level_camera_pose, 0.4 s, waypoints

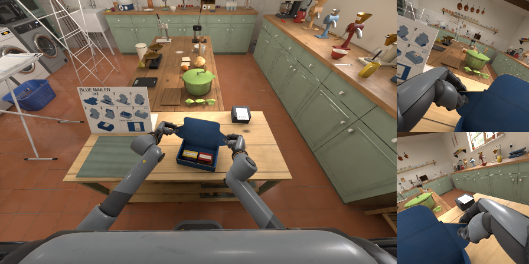R 144 558 396, -51 57 64, 77 -1 63, 0, tips 16 40 123, 24 54 124, 6 56 126, -14 42 57. L -119 557 458, 75 57 34, 42 0 -91, 0, tips 16 -40 124, 24 -53 125, 6 -57 126, -14 -43 57. Head -1 52. Camera 1502, 0 78 62, 100 0 0
R536639349449557564577499563000t500500500i500500500m500500500r500500500 L470639365575557534542500409000t500500500i500500500m500500500r500500500 E500500

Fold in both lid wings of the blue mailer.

R531639348471557577593499536000t503511496i500497499m500489495r500501499 L474640361561556556567500426000t503488496i499508497m500509496
